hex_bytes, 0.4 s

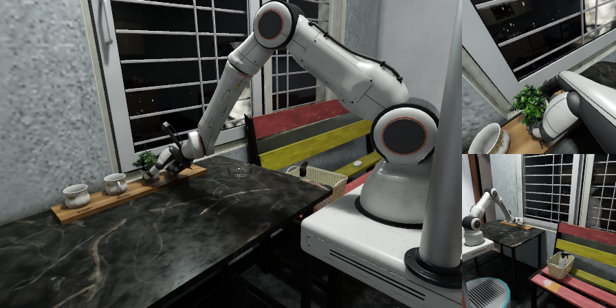R -323 367 1022, -80 59 2, 3 -1 100, 57, tips 22 25 176, 34 104 178, 9 103 178, -15 61 79, -31 60 72. Base. Camera 716, -2 29 96, 100 6 0

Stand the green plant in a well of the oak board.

7C3800826800800800AF5800800800800800800800800800800800800800800800800800800
